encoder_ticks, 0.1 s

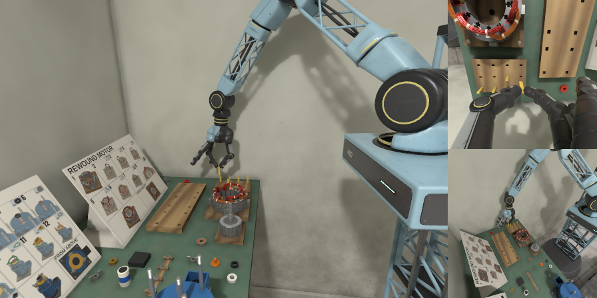R joints 52 45 15 104 -17 28 -21, 579 -436 887, 9 -2 -100, 99 -11 9, 2, tips 0 -13 175, 30 110 169, 0 12 178, -30 108 169. Torso joints 563. Base. Camera 438 639 1292, 10 -95 -30, -99 -10 -4
2645,2559,2218,3237,1858,2366,1804,2,0,-13,175,30,110,169,0,12,178,-30,108,169,563,0,0,2048

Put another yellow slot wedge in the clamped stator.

2606,2505,2182,3295,1900,2354,1910,0,0,-1,170,30,106,171,0,-9,168,-30,100,174,563,0,0,2048
